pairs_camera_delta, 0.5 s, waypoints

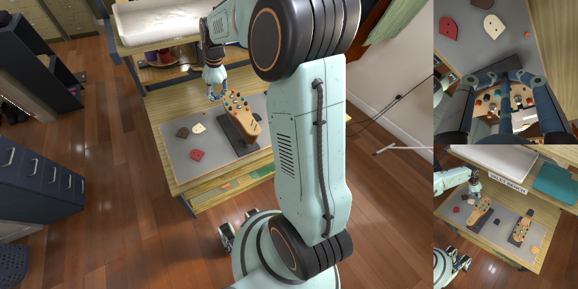R -9 -209 685, 0 53 85, 53 -72 45, 11, tips 0 -15 146, 12 7 146, -10 5 145. Base. Camera 661, 0 -54 -84

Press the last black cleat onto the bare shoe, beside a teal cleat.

position x=+47 y=-12 z=+1 rotation rx=-0.1 ry=+3.1 rz=+3.8 grip=-11 thumb thumb_x=+0 thumb_y=+8 thumb_z=-3 index index_x=-10 index_y=-6 index_z=-6 middle middle_x=+8 middle_y=-5 middle_z=-5 | base forward=+0 left=+0 turn_left=+0.0
